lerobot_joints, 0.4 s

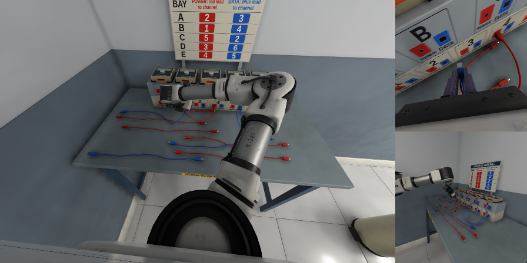R joints 33 109 -104 110 -119 76 103, 823 113 69, 63 -21 -75, -32 -95 1, 14. Torso joints 607. Base. Head 5 50. Camera 247 7 544, 64 6 -76, 9 -100 0
{"j1.pos": 32.6, "j2.pos": 109.3, "j3.pos": -104.3, "j4.pos": 109.9, "j5.pos": -118.7, "j6.pos": 76.3, "j7.pos": 103.4, "grip.pos": 13, "t1.pos": 606.7, "forward.pos": 0.0, "left.pos": 0.0, "turn_left.pos": 0.0, "pan.pos": 5.0, "tilt.pos": 49.9}

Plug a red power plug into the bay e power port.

{"j1.pos": 34.9, "j2.pos": 107.5, "j3.pos": -104.7, "j4.pos": 110.8, "j5.pos": -122.5, "j6.pos": 65.7, "j7.pos": 92.3, "grip.pos": 0, "t1.pos": 606.7, "forward.pos": 0.0, "left.pos": 0.0, "turn_left.pos": 0.0, "pan.pos": 5.0, "tilt.pos": 49.9}
